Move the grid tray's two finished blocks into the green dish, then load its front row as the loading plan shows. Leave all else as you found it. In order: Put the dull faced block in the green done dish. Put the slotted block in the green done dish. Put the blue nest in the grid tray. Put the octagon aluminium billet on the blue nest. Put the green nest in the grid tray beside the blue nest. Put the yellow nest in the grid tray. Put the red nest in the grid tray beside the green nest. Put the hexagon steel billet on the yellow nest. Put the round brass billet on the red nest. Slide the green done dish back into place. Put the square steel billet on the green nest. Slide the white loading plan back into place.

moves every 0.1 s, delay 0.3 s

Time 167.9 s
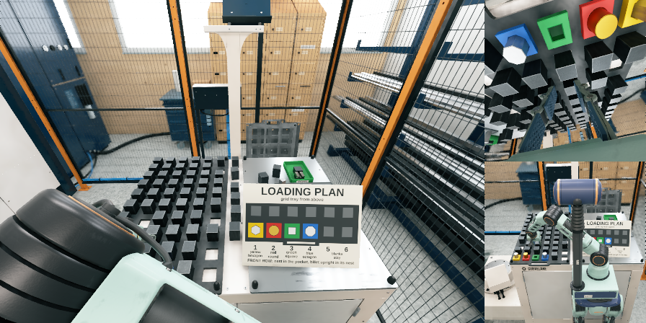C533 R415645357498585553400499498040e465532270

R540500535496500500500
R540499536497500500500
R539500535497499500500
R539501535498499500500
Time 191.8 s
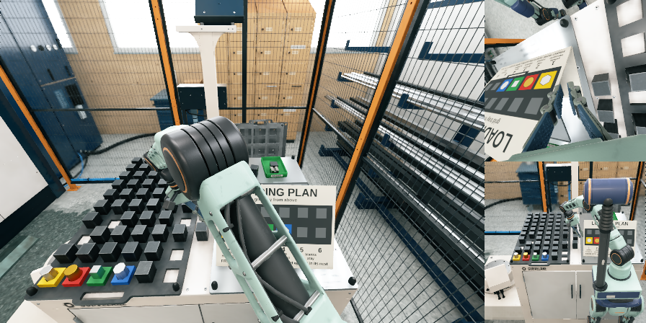C533 R470633366542591498410543504014e487531304

R490500500500500500540
R481500499500500500540
R473501497501500501540
R465501492503499506540
R461501487504498511540
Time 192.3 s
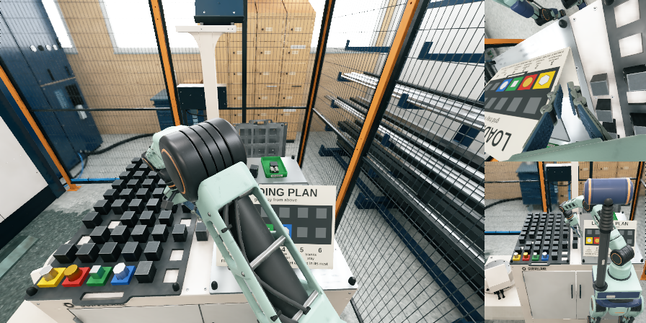C533 R468632366543590498410543504014e486532304

R457500483505497514540
R453500482506496516540
R452500481507496516534
R454500482506497515500
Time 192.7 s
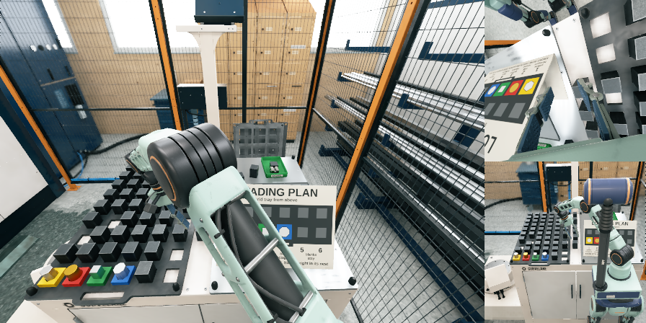C533 R454633363535594502406535504062e483532302

R460500485505497513500
R468500488504498511500
R478500491503499508500
R487500495502499505500
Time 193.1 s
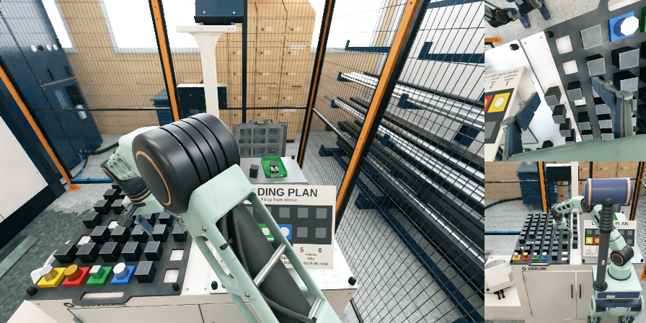C533 R433633355512598513401512501110e484527294

R494500498
hold
hold
hold
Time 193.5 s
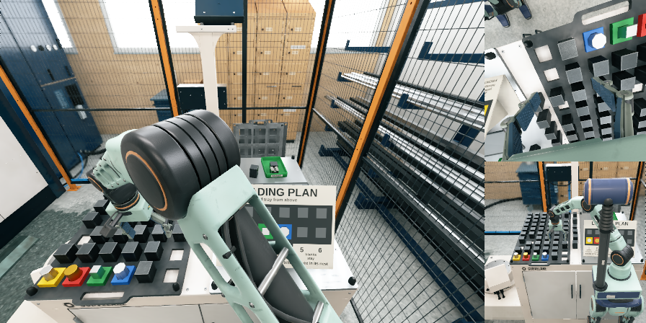C533 R423633351500598518400501499110e484524291

hold
hold
hold
hold
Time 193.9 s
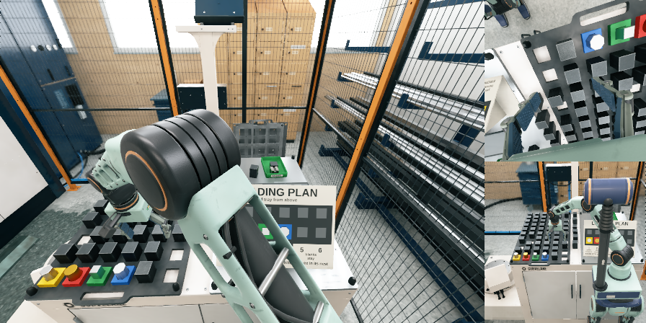C533 R422633351500598518400500498110e484524291

hold
hold
hold
hold
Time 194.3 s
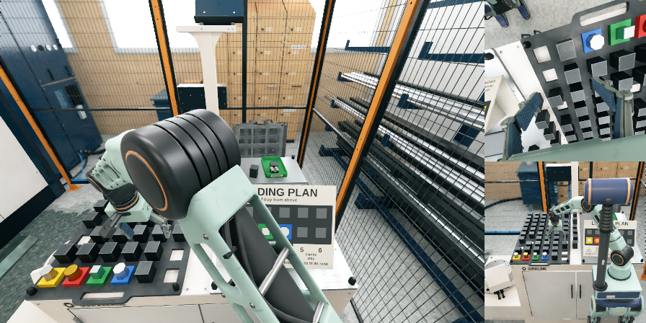C533 R422633351500598518400500498110e484524291

done
